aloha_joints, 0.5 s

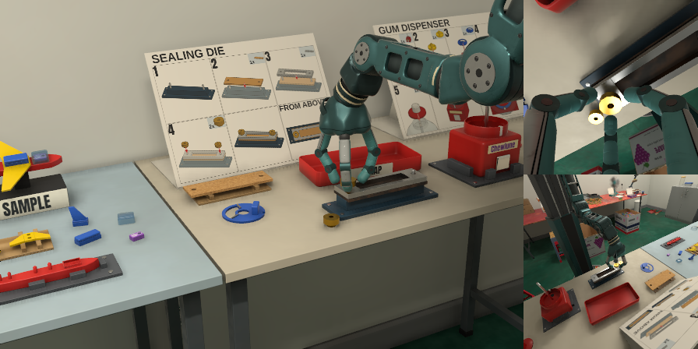R joints 20 15 78 14 -59 156, 496 -133 66, -7 0 -100, -100 0 7, 40, tips 0 -29 152, 24 14 152, -24 14 152. Torso joints 810. Base. Camera -109 801 517, 61 -70 -37, -76 -65 -4
[0.356, 0.263, 1.354, 0.245, -1.035, 2.721, 0.27, 0.000, -0.029, 0.152, 0.024, 0.014, 0.152, -0.024, 0.014, 0.152, 0.810, 0.000, 0.000, 0.000]

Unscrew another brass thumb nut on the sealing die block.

[0.356, 0.263, 1.352, 0.249, -1.035, 2.712, 0.19, 0.000, -0.022, 0.152, 0.019, 0.011, 0.152, -0.019, 0.011, 0.152, 0.810, 0.000, 0.000, 0.000]
